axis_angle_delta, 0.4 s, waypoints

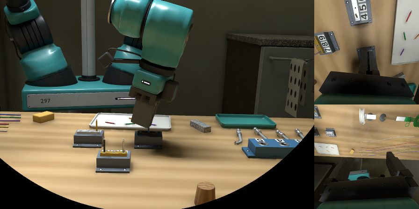R 643 -309 1145, 0 0 -100, 0 -100 0, 94. L 713 46 875, -14 -21 -97, -84 54 0, 2. Camera 1346 -107 1067, -93 27 -24, 27 96 3

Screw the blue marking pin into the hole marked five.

right position: 0.0 0.0 0.0
left position: 0.9 -0.2 0.0; rotation: 0.00 -0.01 1.00 40.6; gripper: 0.0
